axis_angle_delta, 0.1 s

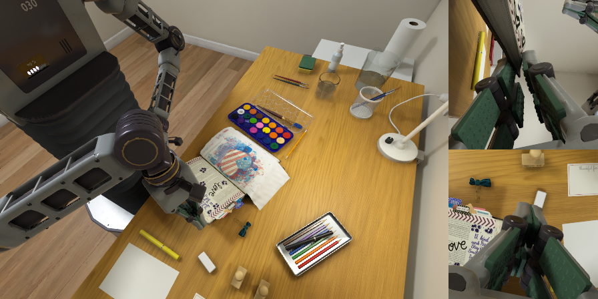R 653 -143 202, 33 -8 -94, -33 -94 -3, 0. L 442 -53 82, 70 -70 11, 22 36 91, 11. Camera 806 -238 690, -31 48 -82, 87 49 -5

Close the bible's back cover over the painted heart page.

left position: 2.3 -0.5 1.6; rotation: -0.65 0.40 0.65 8.4; gripper: 0.0
